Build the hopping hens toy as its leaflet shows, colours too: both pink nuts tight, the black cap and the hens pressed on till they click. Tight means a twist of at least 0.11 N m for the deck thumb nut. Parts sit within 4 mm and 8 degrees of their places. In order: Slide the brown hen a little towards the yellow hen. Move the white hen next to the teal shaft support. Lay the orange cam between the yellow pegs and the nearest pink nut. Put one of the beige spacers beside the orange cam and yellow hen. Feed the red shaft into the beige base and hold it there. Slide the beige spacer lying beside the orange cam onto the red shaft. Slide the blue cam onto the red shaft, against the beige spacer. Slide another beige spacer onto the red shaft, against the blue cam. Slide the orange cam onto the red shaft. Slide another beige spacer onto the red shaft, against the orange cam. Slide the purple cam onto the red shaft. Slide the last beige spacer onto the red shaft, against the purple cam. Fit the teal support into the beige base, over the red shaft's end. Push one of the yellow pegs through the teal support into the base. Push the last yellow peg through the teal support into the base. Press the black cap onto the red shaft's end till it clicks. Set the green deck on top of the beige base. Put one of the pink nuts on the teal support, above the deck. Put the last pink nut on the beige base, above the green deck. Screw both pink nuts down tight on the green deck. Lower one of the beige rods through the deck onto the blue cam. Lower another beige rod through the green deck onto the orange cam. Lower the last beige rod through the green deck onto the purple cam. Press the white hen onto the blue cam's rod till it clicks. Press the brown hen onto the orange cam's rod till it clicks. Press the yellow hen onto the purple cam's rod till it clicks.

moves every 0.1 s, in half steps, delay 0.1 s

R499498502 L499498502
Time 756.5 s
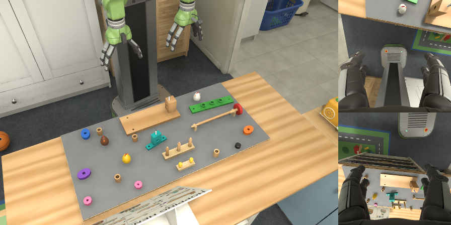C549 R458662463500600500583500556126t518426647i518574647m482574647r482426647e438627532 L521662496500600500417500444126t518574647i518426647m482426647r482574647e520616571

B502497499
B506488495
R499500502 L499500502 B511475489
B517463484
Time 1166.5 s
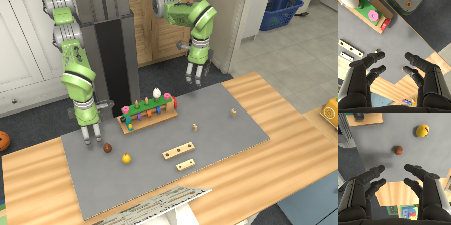C549 R437687389494600497542500409043t518471647i518529647m482529647r482470647e412638462 L535669445503600498545500589043t518529647i518470647m482471647r482530647e500629512

R509504495498442504500 L533574509503500504500
R509502495496442503500 L513566506
R508502497497442501500 L501548503
R508504497497442501500 L496526503
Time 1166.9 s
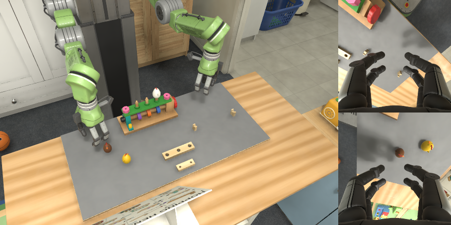C549 R440688388494600493576500435043t518471647i518529647m482529647r482470647e413640462 L542682446499600501545500589043t518529647i518470647m482471647r482530647e504635511

R510504498497442501500
R512504499497442501500
R512504499496440500500
R512502499496440500500
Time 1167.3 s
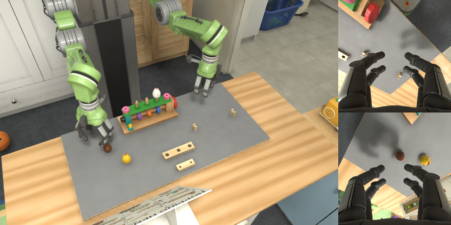C549 R442689387497599490596500472043t518471647i518529647m482529647r482470647e413643462 L541685447500600500545500589043t518529647i518470647m482471647r482530647e503637512

R511504501496442500500
R510504503496442500500
R510504503496442500500
R509504504496442498500
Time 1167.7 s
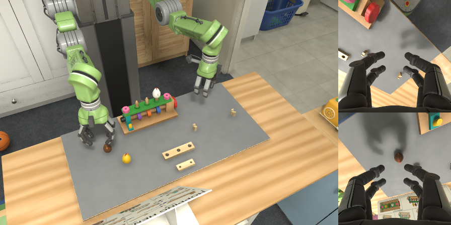C549 R444690387502599486599500514043t518471647i518529647m482529647r482470647e413646464 L541685446500600500545500589043t518529647i518470647m482471647r482530647e503637512

R509504504496442498500
R509504504496440498500
R509502504496440498500
R508504506496442498500
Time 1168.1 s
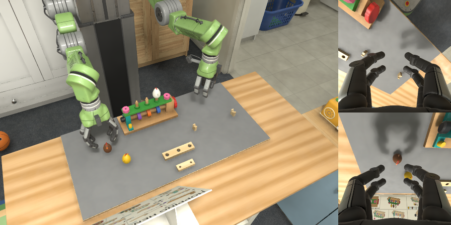C549 R447691387509599486584500554043t518471647i518529647m482529647r482470647e412648465 L541685446500600500545500589043t518529647i518470647m482471647r482530647e503637512

R508504506497442496500
R507504508499442497500
R505504507499442497500
R505506509497442496500
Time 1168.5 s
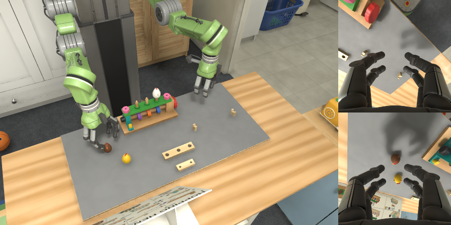C549 R449692388516598490555500584043t518471647i518529647m482529647r482470647e411649464 L541685446500600500545500589043t518529647i518470647m482471647r482530647e503637512

R505506509497442496500
R505504509499440497500
R503504508499440497500
R503504508500442496500
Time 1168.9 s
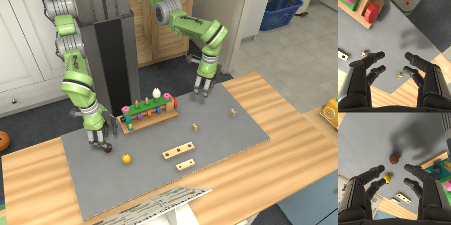C549 R450694390521598497515500599043t518471647i518529647m482529647r482470647e411650463 L541685446500600500545500589043t518529647i518470647m482471647r482530647e503637512

R503504508500442496500
R501506507502442496500
R501506507502442496500
R499506506502444496500
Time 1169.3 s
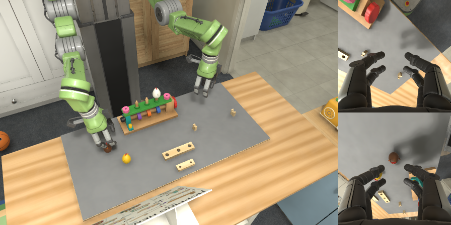C549 R451695391523597507473500596043t518471647i518529647m482529647r482470647e412649460 L541685446500600500545500589043t518529647i518470647m482471647r482530647e503637512

R499508506501448498500
R500508504501460498500
R499508506501472498500
R498504504501484498500
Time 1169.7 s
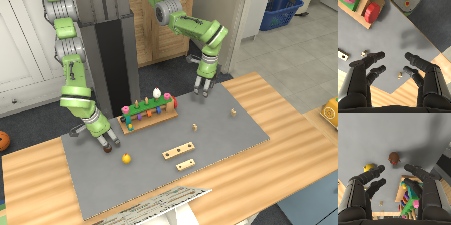C549 R451697393521597515443499582043t518471647i518529647m482529647r482470647e413648456 L541685446500600500545500589043t518529647i518470647m482471647r482530647e503637512

hold
hold
hold
R499516502
